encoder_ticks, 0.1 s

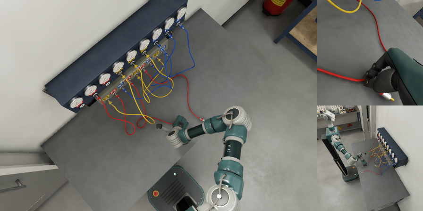R joints 53 61 -105 110 -158 82 -30, 395 -322 15, 11 3 -99, 30 -96 0, 0, tips 13 38 125, 21 45 124, 6 50 125, -10 40 60, -21 40 55. Torso joints 866. Base. Camera 324 -115 1322, 16 -15 -97, -69 -72 0
2648,2740,856,3297,250,2983,1709,0,13,38,125,21,45,124,6,50,125,-10,40,60,-21,40,55,866,0,0,2048

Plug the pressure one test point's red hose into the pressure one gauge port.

2632,2711,858,3355,249,3068,1758,0,19,72,109,19,34,118,5,36,117,-10,41,57,-21,40,53,866,0,0,2048
